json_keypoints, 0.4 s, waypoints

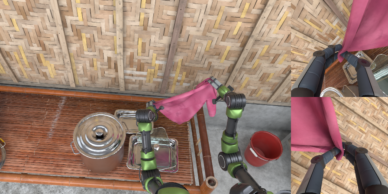R 773 -23 715, 85 50 -17, -18 57 80, 0, tips 0 -3 145, 12 3 146, -12 5 148. L 757 281 471, 92 -5 -39, -34 -60 -72, 0, tips 0 8 145, 12 -2 147, -12 -3 147. Camera -176 384 1783, 60 -3 -80, 4 -100 7
{"right": {"points": [671.0, -82.9, 735.0, 774.7, -28.6, 706.9, 771.1, -17.1, 722.9], "thumb": [0.0, -3.5, 145.0], "index": [11.5, 3.3, 145.8], "middle": [-11.5, 4.5, 147.6]}, "left": {"points": [646.6, 287.6, 517.6, 753.7, 275.0, 463.9, 760.5, 287.1, 478.3], "thumb": [0.0, 7.6, 145.2], "index": [11.5, -2.0, 147.3], "middle": [-11.5, -3.0, 146.9]}}

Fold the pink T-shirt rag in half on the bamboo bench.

{"right": {"points": [672.9, -77.5, 784.8, 770.6, -9.1, 767.9, 761.7, 3.7, 780.9], "thumb": [0.0, 25.8, 125.8], "index": [11.5, -17.6, 133.6], "middle": [-11.5, -21.1, 132.9]}, "left": {"points": [620.9, 232.1, 509.1, 730.7, 219.3, 461.3, 735.7, 235.4, 472.8], "thumb": [0.0, -21.8, 127.1], "index": [11.5, 22.1, 132.8], "middle": [-11.5, 20.8, 133.3]}}
